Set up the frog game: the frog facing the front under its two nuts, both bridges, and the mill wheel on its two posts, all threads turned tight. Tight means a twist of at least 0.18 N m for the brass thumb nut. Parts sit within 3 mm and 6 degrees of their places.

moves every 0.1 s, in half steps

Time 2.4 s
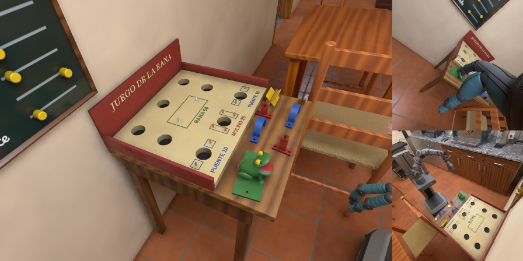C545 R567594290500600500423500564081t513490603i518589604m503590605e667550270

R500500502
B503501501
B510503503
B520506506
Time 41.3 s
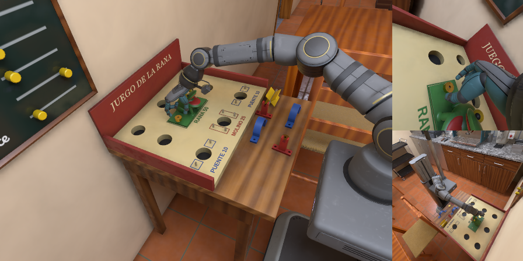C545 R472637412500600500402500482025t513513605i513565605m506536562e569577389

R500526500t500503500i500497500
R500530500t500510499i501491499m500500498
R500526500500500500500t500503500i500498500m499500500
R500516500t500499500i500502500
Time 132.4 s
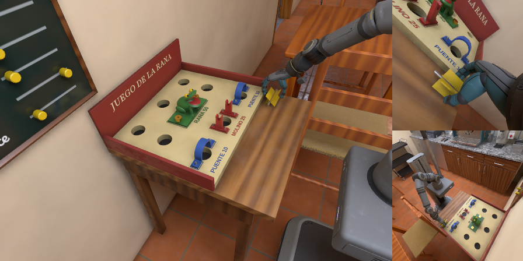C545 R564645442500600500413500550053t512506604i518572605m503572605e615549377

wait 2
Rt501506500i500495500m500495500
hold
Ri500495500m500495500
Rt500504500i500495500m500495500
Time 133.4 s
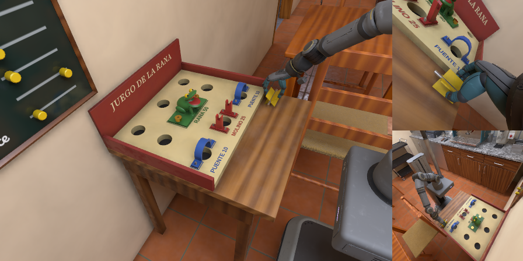C545 R564645442500600500413500550033t513516604i518561605m503561605e615549377

Rt500504500i500495500m500496500
Rt500499500i500500499m500496500
Ri500501500m500495500
Rt500504500i500497500m501500500
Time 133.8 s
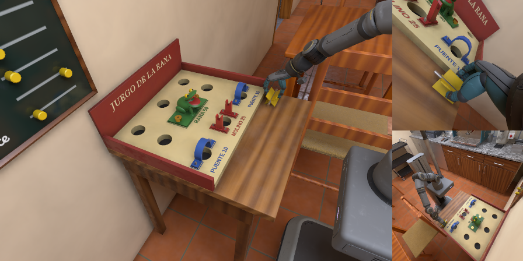C545 R564645442500600500413500550031t513515605i518560605m503557605e615549377

Rt500511498i500493499m500500499
Rt501515497i499490498m500498499
R498486500t501514497i499490498m500496499
R496460498m500495499
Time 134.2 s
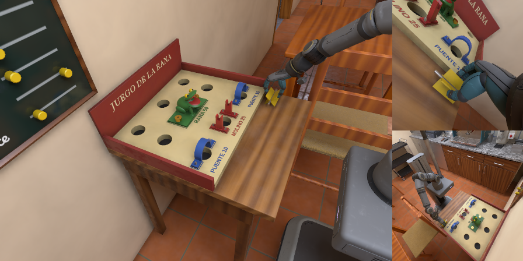C545 R564645442500600500413500550026t513519604i518558605m503557605e615549377

R487432493i500490498
R475414484
R454410469
R432420455500498500500
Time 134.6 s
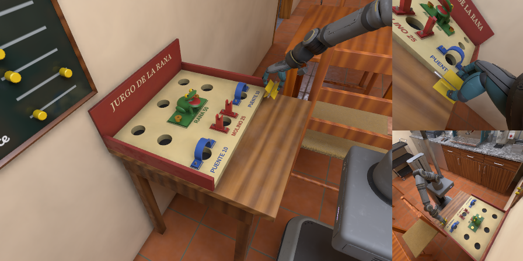C545 R560634440500600500413500550025t513519604i518558605m503556605e613543371

R413434442
R399448431
R388454426500498500500
R384458425500496500500
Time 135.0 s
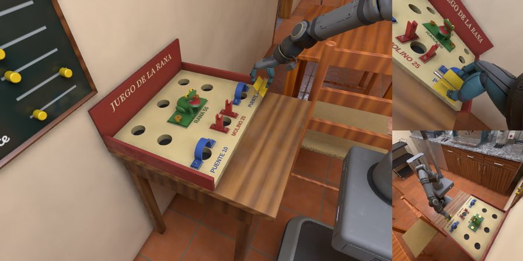C545 R546624431500600500413500549025t513519604i518558605m503556605e606538363

R384460425
R384462423
R388466424500498500500
R392476428
